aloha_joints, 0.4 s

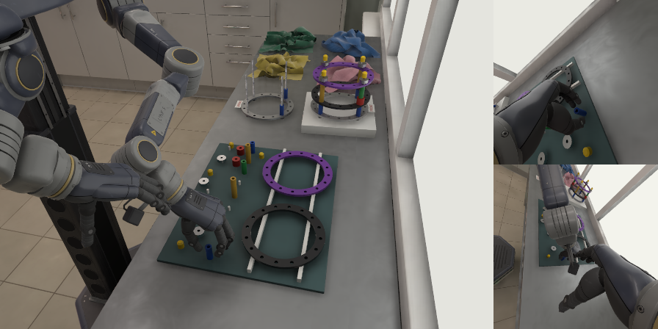R joints 88 65 -55 100 98 -103 -45, 366 -375 217, 0 0 -100, 57 82 0, 96, tips 15 -12 123, 21 106 124, 4 106 125, -13 107 122, -28 104 102. L joints -41 71 -79 41 32 -82 91, 452 -266 41, 0 0 -100, -100 -8 0, 27, tips 15 -26 124, 24 -68 126, 6 -68 126, -10 -40 66, -22 -39 59. Torso joints 664. Base. Camera 675 -721 641, -22 76 -62, 97 24 -4
[-0.709, 1.246, -1.384, 0.718, 0.563, -1.424, 1.587, 0.28, 0.015, -0.026, 0.124, 0.024, -0.068, 0.126, 0.006, -0.068, 0.126, -0.010, -0.040, 0.066, -0.022, -0.039, 0.059, 1.537, 1.137, -0.956, 1.750, 1.718, -1.792, -0.789, 1.00, 0.015, -0.012, 0.123, 0.021, 0.106, 0.124, 0.004, 0.106, 0.125, -0.013, 0.107, 0.122, -0.028, 0.104, 0.102, 0.664, 0.000, 0.000, 0.000]

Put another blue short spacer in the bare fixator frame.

[-0.707, 1.246, -1.385, 0.721, 0.562, -1.427, 1.588, 0.16, 0.015, -0.031, 0.124, 0.024, -0.062, 0.126, 0.006, -0.062, 0.126, -0.010, -0.040, 0.065, -0.021, -0.039, 0.059, 1.537, 1.137, -0.956, 1.750, 1.718, -1.792, -0.788, 1.00, 0.015, -0.012, 0.123, 0.021, 0.106, 0.124, 0.004, 0.106, 0.125, -0.013, 0.107, 0.122, -0.028, 0.104, 0.102, 0.664, 0.000, 0.000, 0.000]
